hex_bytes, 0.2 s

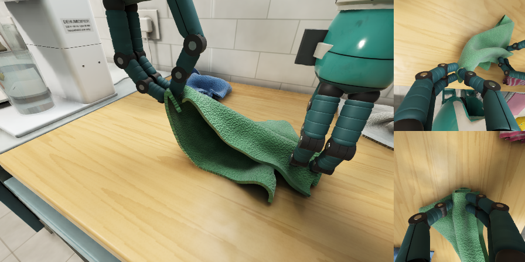R 143 143 164, -1 100 -1, -45 -2 -89, 23, tips 0 -21 145, 12 19 147, -12 19 147. L -31 71 198, 19 98 -9, 95 -21 -25, 0, tips 0 6 144, 12 -10 145, -12 -10 146. Base. Head 25 35. Camera 1060, 0 57 82, 100 0 0

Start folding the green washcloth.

8027E97FE800800800E2680081F8008007DB8008007DB800800800800800800800FFF800800800800800800800800800800800800800800
